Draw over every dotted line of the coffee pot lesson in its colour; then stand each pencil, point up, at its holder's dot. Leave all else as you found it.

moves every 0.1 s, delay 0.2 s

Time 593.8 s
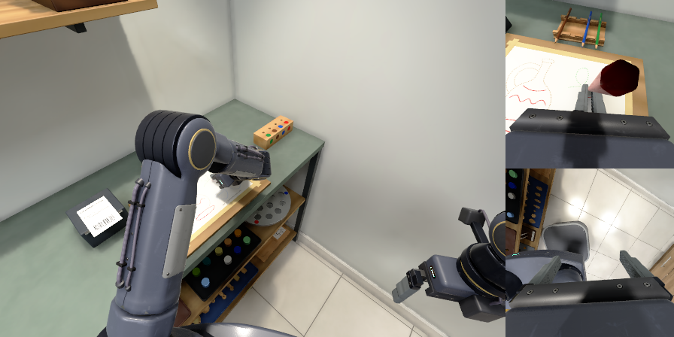C545 R581618282500600500598500479110e583545205 L467648390437564544557499582006e473556319

L500502493
L502502493
L503502494
L505502495
L506502496
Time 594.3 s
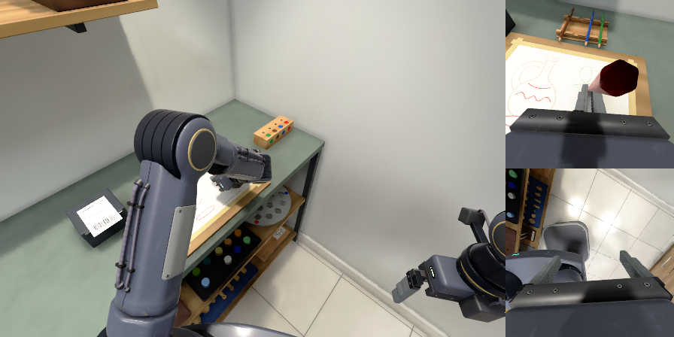C545 R581618282500600500598500479110e583545205 L468648388436563544557499582006e474555318

L506502498
L506502499
L506502501
L506502502
L505502503
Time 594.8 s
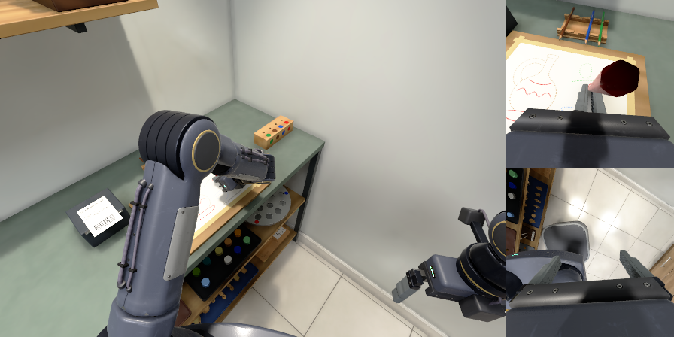C545 R581618282500600500598500479110e583545206 L470648387436563543556500583006e475555318

hold
L502502501
hold
hold
L501498500
L501495500
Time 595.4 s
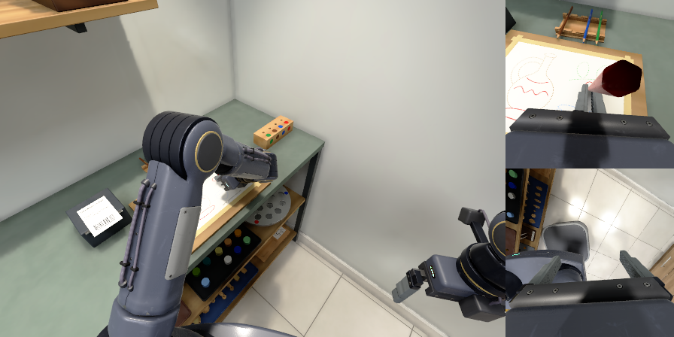C545 R581618282500600500598500479110e583545206 L471648388436563543556500583006e476556319

L499492499499504498500
L499492499497507496500
L499493500495511495500
L498494501494515493500
L496495500492518492500
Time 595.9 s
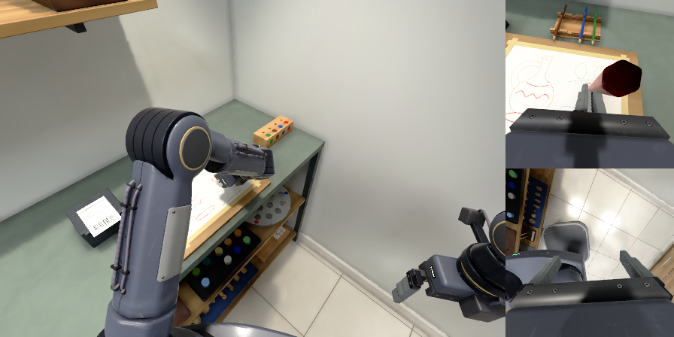C545 R581618282500600500598500479110e583545205 L471645388442568546562500578006e472553316

L495494500491520492500
L494495500490521493500
L493495499489521494500
L491495499488521495500
L489495499488521495500
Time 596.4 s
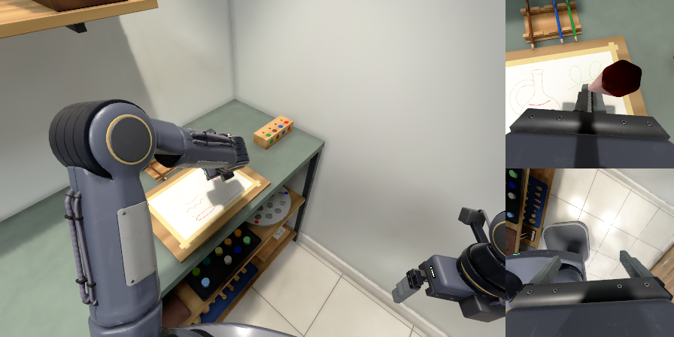C545 R581618282500600500598500479110e583545205 L470643389470582549586501551006e455546310

L488496498488521496500
L487496498488521497500
L486496498487521499500
L485496497487522500500
L485497497488521501500
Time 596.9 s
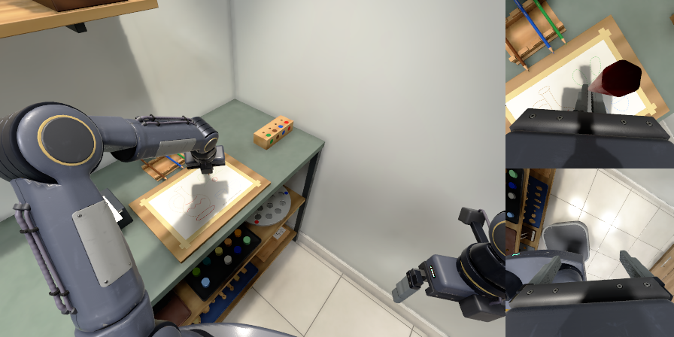C545 R581618282500600500598500479110e583545205 L463641389493593536599502514006e438547307

L484497497488521502500
L484497497487521503500
L484498497487521503500
L484498497488521505500
L484498497489521506500
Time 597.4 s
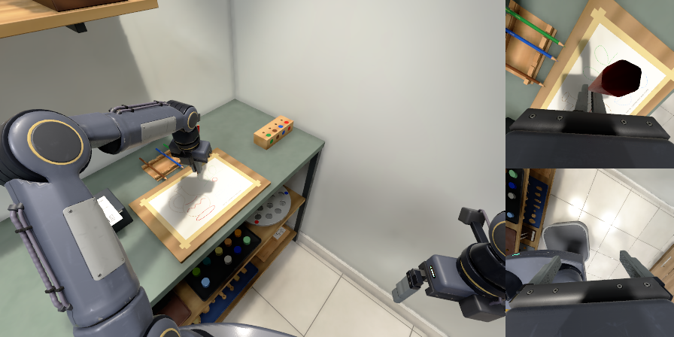C545 R581618282500600500598500479110e583545205 L455639387500599514597503474006e430552310

L487498497491518506500
L489499498492515505500e499510511
L491499499495511504500
L492499499497506503500
hold
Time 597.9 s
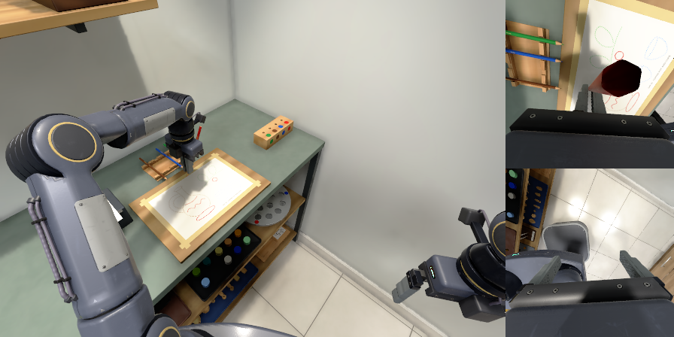C545 R581618282500600500598500479110e583545205 L448639387493600496582504443006e429557317

L499499499
hold
hold
L496499502499503501500
L491498505497507502500
L488497506495511505500
